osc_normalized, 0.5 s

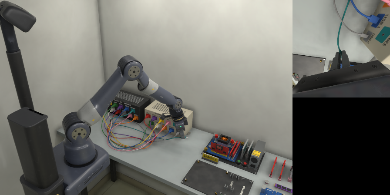R 520 -328 885, 14 -21 -97, 84 54 0, 8. Base. Camera -652 -841 1825, 74 47 -48, 54 -84 -1

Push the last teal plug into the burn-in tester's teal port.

[0.055, 0.182, 0.106, -0.005, 0.001, 0.567, 1.00, 0.000, 0.000, 0.000]
